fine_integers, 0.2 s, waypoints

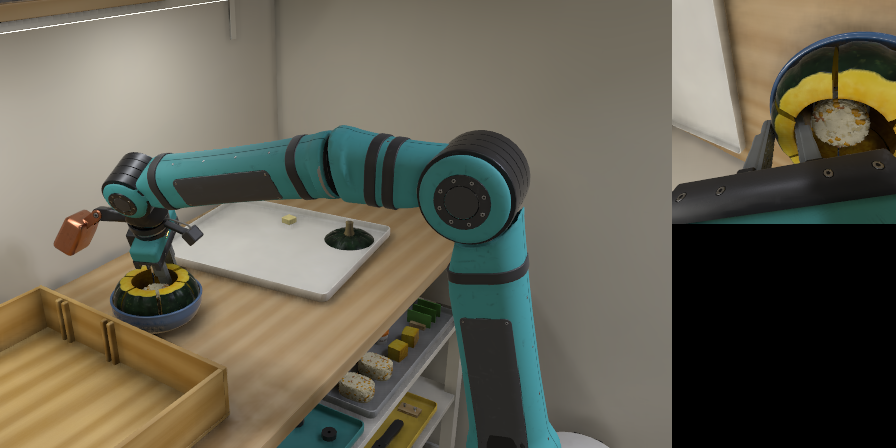R 740 140 66, 24 -32 -91, -53 75 -40, 25. Base. Camera -240 724 668, 63 -66 -42, -72 -69 1
74022,13994,6624,-8984,28097,-5885,2479,0,0,0

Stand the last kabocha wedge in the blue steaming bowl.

74008,13992,6395,-8984,28098,-5882,2314,-5,0,1
